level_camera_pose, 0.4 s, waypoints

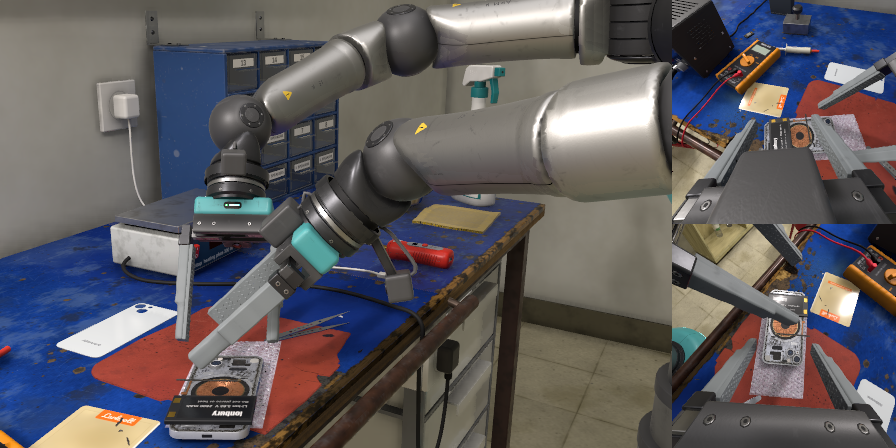R -107 315 670, -1 83 -56, -100 0 0, 80. L -106 278 592, -72 69 1, 1 0 100, 80. Camera 367, 0 29 96, 100 -1 0
R473579417499583444400500500080 L473570398428569501501500600080

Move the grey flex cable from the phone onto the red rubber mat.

R473585417499583444400499501080 L470573402428569500500500600027
